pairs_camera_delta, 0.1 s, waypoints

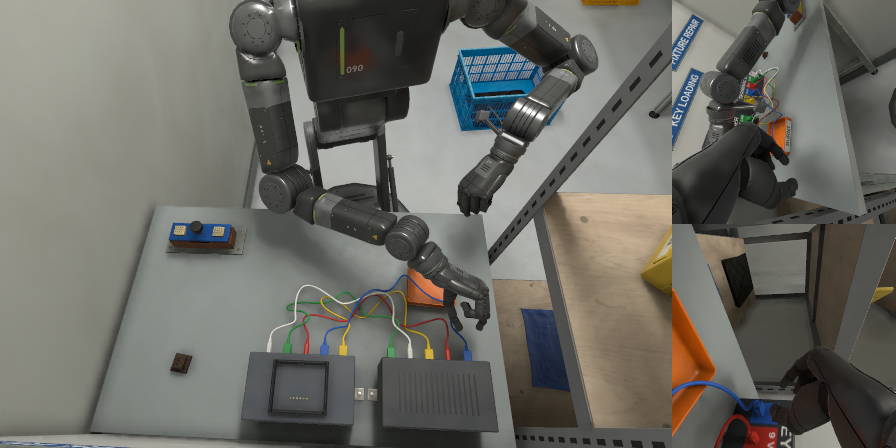R 270 204 791, 14 97 19, 97 -9 -24, 13, tips 15 27 124, 15 66 125, 7 44 74, -10 40 66, -22 39 59. L 321 -36 907, 19 70 69, 87 -44 21, 10, tips 15 -29 124, 15 -65 126, 6 -43 74, -10 -41 66, -21 -39 59. Base. Camera 901, -3 -46 -89

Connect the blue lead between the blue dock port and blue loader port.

R: position x=-15 y=-47 z=-1 rotation rx=+0.3 ry=-0.5 rz=+0.5 grip=+1 thumb thumb_x=+0 thumb_y=+0 thumb_z=+0 index index_x=+0 index_y=+0 index_z=+1 middle middle_x=+0 middle_y=+1 middle_z=-1 ring ring_x=+0 ring_y=+0 ring_z=+0 little little_x=+1 little_y=+0 little_z=+0 | L: position x=+0 y=-1 z=+0 rotation rx=-0.1 ry=+0.0 rz=+0.0 grip=+1 thumb thumb_x=+0 thumb_y=+0 thumb_z=+0 index index_x=+0 index_y=+0 index_z=+0 middle middle_x=+0 middle_y=+0 middle_z=+0 ring ring_x=+0 ring_y=+0 ring_z=+0 little little_x=+1 little_y=+0 little_z=-1 | base forward=+0 left=+0 turn_left=+0.0
